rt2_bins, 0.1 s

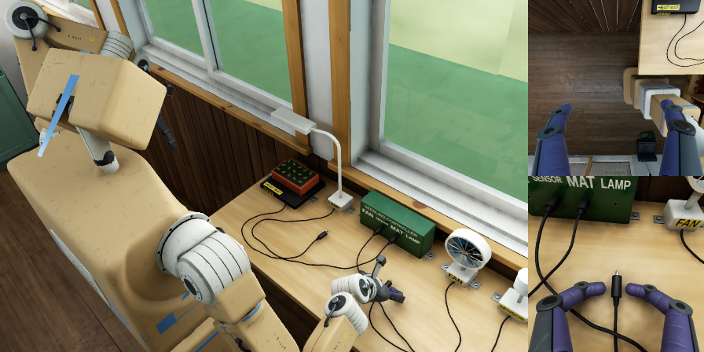R 449 -347 2, 70 2 -72, 3 -100 0, 25, tips 0 -21 130, 0 20 130. L 277 342 296, 0 0 -100, 0 -100 0, 126, tips 0 75 146, 0 -74 147. Base. Camera -181 -715 1058, 46 59 -66, 71 -69 -13

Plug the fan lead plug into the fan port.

0 128 128 128 128 128 128 220 128 133 128 128 124 128 128 128 128 128 128 128 0 128 128 128 128 128 128 128 128 128
